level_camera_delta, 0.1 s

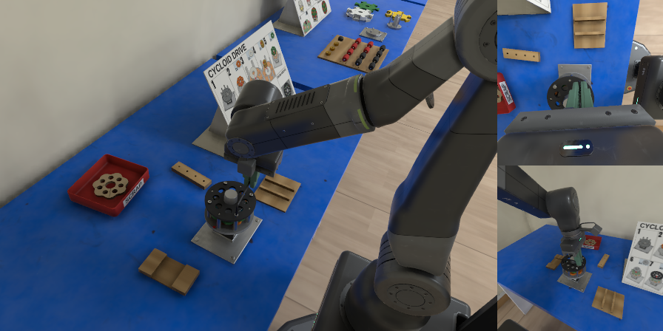R 57 576 551, 4 99 15, 92 2 -39, 3. Base. Camera 736, 6 69 72, 100 -9 0

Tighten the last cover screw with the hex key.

R508502497498503498497 B500500500
